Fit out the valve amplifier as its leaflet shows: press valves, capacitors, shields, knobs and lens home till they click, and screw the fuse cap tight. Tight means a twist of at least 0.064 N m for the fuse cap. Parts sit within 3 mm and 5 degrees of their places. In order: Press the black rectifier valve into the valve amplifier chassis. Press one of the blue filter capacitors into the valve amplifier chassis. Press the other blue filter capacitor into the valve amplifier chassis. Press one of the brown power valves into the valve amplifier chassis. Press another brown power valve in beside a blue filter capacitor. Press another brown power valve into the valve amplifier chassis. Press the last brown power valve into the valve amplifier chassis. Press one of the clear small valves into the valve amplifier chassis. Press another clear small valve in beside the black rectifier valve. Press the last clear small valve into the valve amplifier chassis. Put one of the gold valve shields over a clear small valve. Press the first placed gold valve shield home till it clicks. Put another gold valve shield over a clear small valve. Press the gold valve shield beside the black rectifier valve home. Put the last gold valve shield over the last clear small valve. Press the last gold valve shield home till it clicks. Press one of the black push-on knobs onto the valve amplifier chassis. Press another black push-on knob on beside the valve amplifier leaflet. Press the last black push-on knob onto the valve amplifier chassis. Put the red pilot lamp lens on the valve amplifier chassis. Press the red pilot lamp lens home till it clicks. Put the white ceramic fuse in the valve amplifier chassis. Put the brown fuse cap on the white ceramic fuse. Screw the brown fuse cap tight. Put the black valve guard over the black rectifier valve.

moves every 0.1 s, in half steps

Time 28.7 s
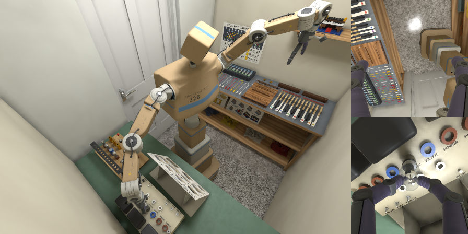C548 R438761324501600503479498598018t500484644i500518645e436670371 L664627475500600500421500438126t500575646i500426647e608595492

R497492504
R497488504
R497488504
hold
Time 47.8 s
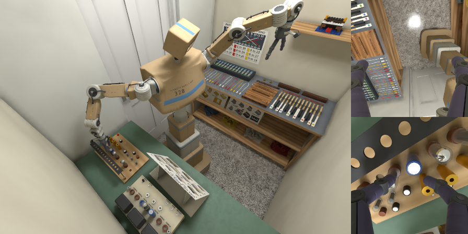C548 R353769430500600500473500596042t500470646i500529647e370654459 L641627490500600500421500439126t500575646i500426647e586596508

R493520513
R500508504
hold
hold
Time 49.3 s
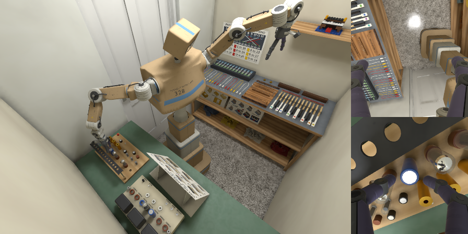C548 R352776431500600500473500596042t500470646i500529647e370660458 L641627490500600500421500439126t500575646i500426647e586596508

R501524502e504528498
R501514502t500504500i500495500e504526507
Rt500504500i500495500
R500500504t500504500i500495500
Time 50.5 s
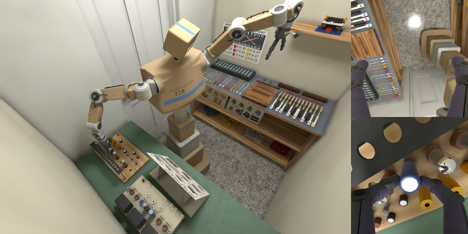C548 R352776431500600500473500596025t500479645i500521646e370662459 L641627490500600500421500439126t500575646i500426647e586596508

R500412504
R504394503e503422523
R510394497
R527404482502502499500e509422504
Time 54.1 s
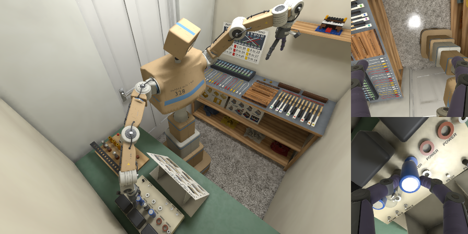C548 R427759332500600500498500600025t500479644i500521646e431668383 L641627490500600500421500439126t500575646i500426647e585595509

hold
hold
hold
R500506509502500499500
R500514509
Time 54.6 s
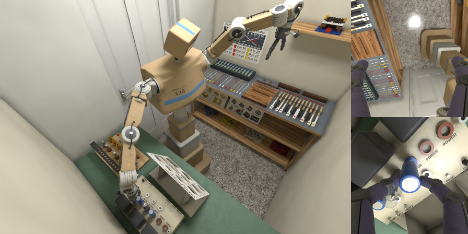C548 R427760333500600500498500600025t500479644i500521646e432669383 L641627490500600500421500439126t500575646i500426647e585595509

R502518508502500499500
R500516509
R501514506
R499514507
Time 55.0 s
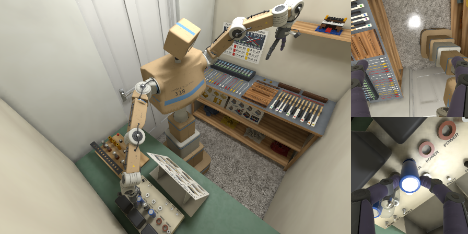C548 R427765333501600502498498600025t500479644i500521646e436674384 L641627490500600500421500439126t500575646i500426647e585595509

R501514506
R501514506
R501516506
R501518506
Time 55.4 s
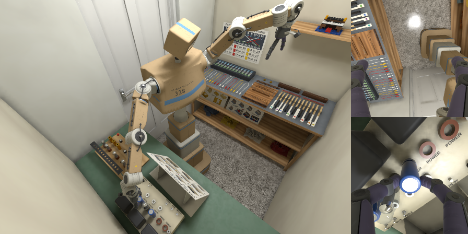C548 R427767333501600501498499600025t500480644i500521646e437676384 L641627491500600500421500439126t500575646i500426647e585595508

Rt500535481
hold
Rt500536480i500448463
hold
R499508507502500499500t500528486i500457475
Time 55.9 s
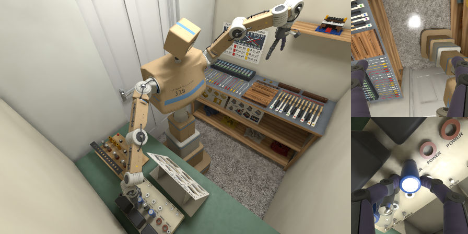C548 R427768333501600501498499600025t500480644i500521646e437676384 L641627491500600500421500439126t500575646i500426647e585595508

R499504507t500510497i500483495
R499500507t500499500i500501500
R499498507t500497500i500503500
R499496507t500496500i500504500
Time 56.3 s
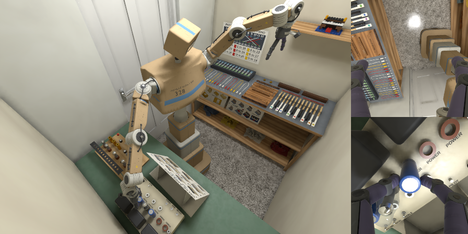C548 R427768333501600502498498600030t500477644i500524646e437676384 L641627490500600500421500439126t500575646i500426647e585595508

R499494507t500493501i500506500
Rt500493501i500506500
Rt500496501i500503500
hold
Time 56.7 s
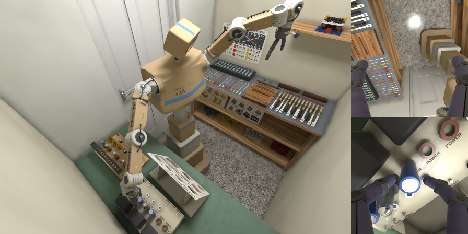C548 R427768333501600502498498600043t500470645i500529646e437676384 L641627490500600500421500439126t500575646i500426647e585595509

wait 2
R501494506
R500494509
hold
R502494508
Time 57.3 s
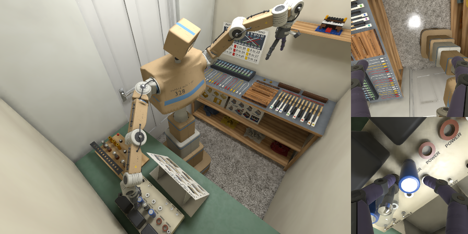C548 R427767333501600502498498600043t500470646i500529646e436676384 L641627490500600500421500439126t500575646i500426647e585595509

hold
hold
R501482506
R498466510
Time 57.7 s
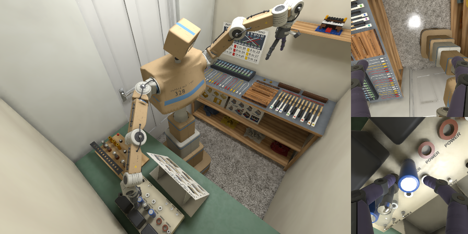C548 R427767333501600502498498600043t500470646i500529646e436675384 L641627490500600500421500439126t500575646i500426647e585595509

R493450517
R489438526500498500500
R475444544500496500500
R456470567500494500500
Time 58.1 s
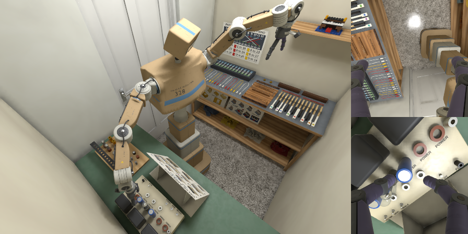C548 R424756337501600501497499600043t500470646i500529646e419665386 L641627490500600500421500439126t500575646i500426647e585595509

R444492587500492500500t500502500i500496500
R440500594502492499500t500511498i500483496
R441502595502492499500t500505499i500493498
R437502597502492499500t500498501i500504501
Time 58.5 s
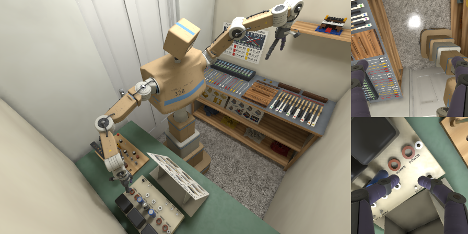C548 R412756354500600500491500600025t500477644i500519644e396660398 L641627491500600500421500439126t500575646i500426647e585595508

R437502597501492497500
R436502598501494497500
R436504598502492499500e450468566 Le503504496
R436502595502492499500
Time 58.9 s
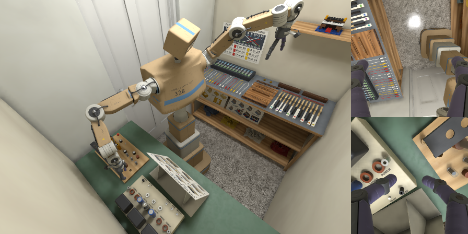C548 R399757373500600500485500599039t500472646i500528647e383652412 L641627491500600500421500439126t500575646i500426647e586596508

R438502594501492497500
R435502594500492500500
R437502593500492500500
R435500594500492500500e477472565
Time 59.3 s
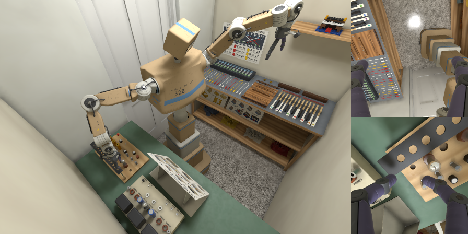C548 R385758392500600501480499598040t500472646i500528647e376645426 L641627490500600500421500439126t500575646i500426647e586596508

R436502591500492500500
R438506590500492500500
R440510589500492500500
R443516583499494498500
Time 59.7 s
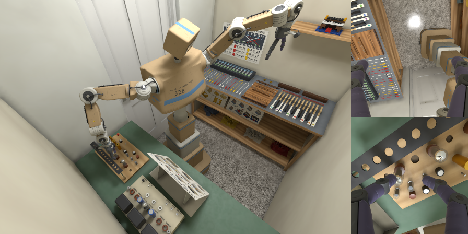C548 R372760410500600500474499596040t500472646i500528647e373640437 L641627491500600500421500439126t500575646i500426647e586595508

R451522572500494500500e492508533
R463526555
R477526539500498500500
R485522523498498501500
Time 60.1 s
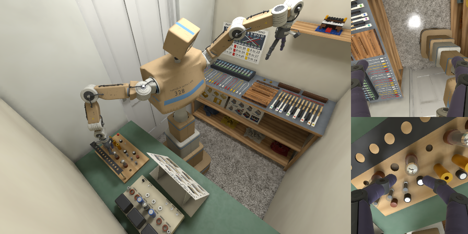C548 R364765422500600501471499596040t500472646i500528647e372643442 L641627491500600500421500439126t500575646i500426647e586596508

R494514510
hold
R501498502500500500500
hold
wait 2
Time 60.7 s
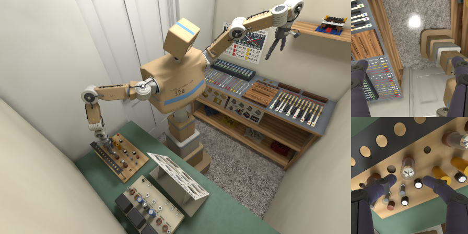C548 R363768423500600500470500595040t500472646i500528647e371645442 L641627490500600500421500439126t500575646i500426647e586596508

hold
R500500500
hold
hold
hold
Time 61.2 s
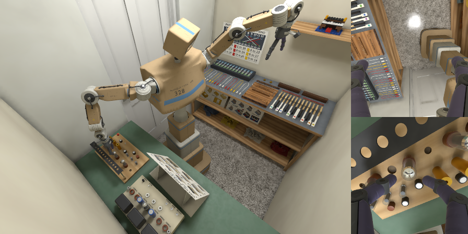C548 R363768422500600500470500595040t500472646i500528647e371645441 L641627490500600500421500439126t500575646i500426647e586596508

R501508502
R501520502
R500528500e498530496
R498528501t500505500i500495500e492548533
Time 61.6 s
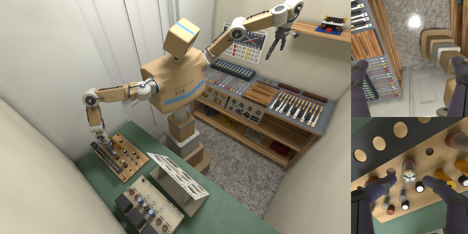C548 R363773422500600500470500595039t500472646i500528647e371649440 L641627490500600500421500439126t500575646i500426647e586596508

R501524502e491550543
R503516505t500505500i500495500e497536533
Rt500505500i500495500
Rt500505500i500495500
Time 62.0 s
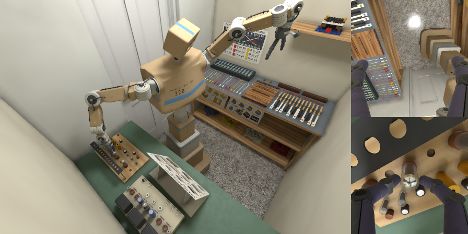C548 R363776422500600500470500596027t500478646i500522647e370656447 L641627491500600500421500439126t500575646i500426647e586596508

Rt500505500i500495500
Rt500508497i500488496
Rt500523489i500467483
Rt500535479i500451466
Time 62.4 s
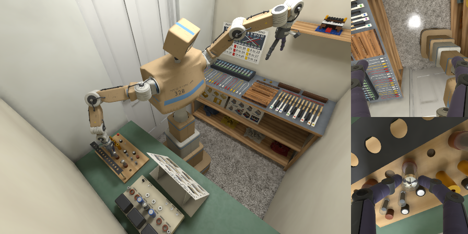C548 R363776422500600500470500595022t500481646i500520646e370656447 L641627490500600500421500439126t500575646i500426647e586596508

R501496502t500537476i500448461
R501484502t500537477
R501468502
R506440499
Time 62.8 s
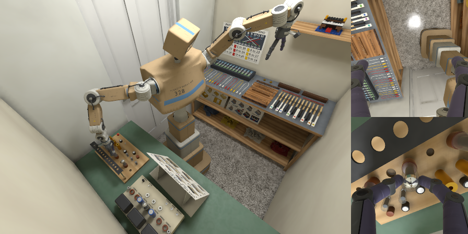C548 R363772422500600500470500596021t500483645i500520646e370653448 L641627490500600500421500439126t500575646i500426647e586596508

R517420494e503440514
R535416480e505442511
R552420465e506450504
R559422457
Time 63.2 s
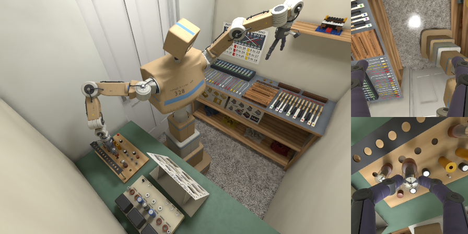C548 R371755416499600500470500595021t500483645i500520646e371641450 L641627491500600500421500439126t500575646i500426647e586596508

R560428451
R566444444
R570464435
R570482426e507518431
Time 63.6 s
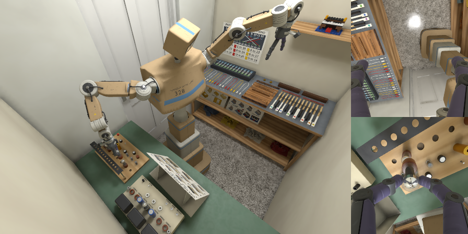C548 R385745404500600500470500595021t500483645i500520646e373636443 L641627490500600500421500439126t500575646i500426647e586596508

R566492419e510532423
R564496414e515536418
R557496415e523536417
R552502408e527540417
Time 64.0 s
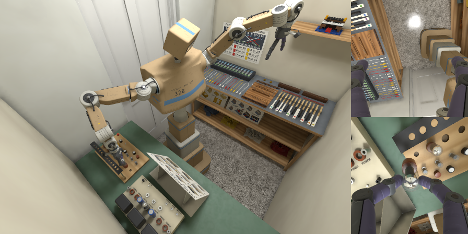C548 R397745386500600500470500596021t500483645i500520646e376643427 L641627490500600500421500439126t500575646i500426647e586596508

R547510407
R540516403
R533518407
R527516408
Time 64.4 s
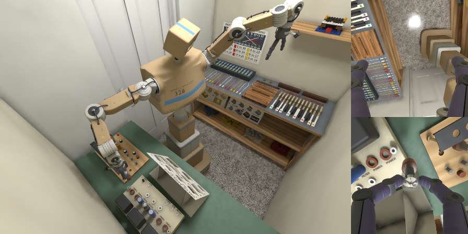C548 R406749365500600501470499596021t500483645i500520646e384652410 L641627490500600500421500439126t500575646i500426647e586596508

R520516416
R515518432
R509518453
R503516471
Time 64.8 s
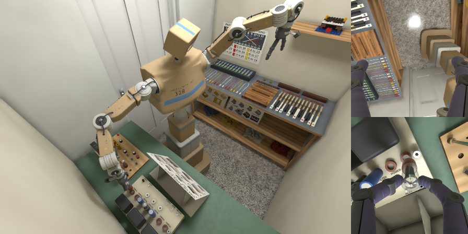C548 R409753352500600501470499596021t500483645i500520646e395660399 L641627490500600500421500439126t500575646i500426647e586595508

R501512488
R499506498
Rt500535479i500447461
R499498503
hold
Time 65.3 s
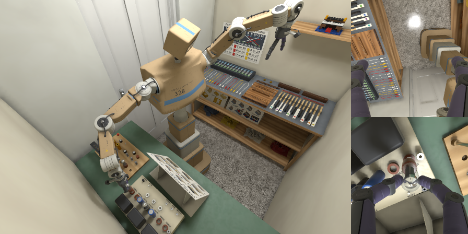C548 R408755351500600500470500596021t500482645i500520646e397661397 L641627490500600500421500439126t500575646i500426647e585595508

hold
R501506502501500502500
R501518502504500503500
R501522502
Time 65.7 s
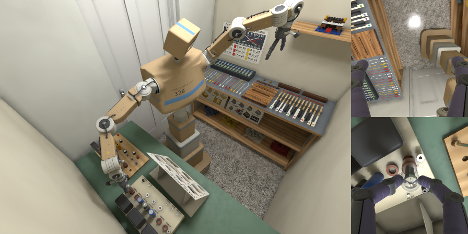C548 R408758350499600502470498595021t500482645i500520646e399663396 L641627490500600500421500439126t500575646i500426647e585595508

R501518502503500501500
R499516503
R501516502
R500516504
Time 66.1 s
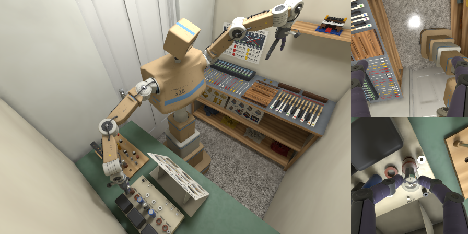C548 R408762350499600503470497595021t500483645i500520646e401665395 L641627491500600500421500439126t500575646i500426647e585595508

R500520504
R499522503
R499524503t500536478i500448462
hold
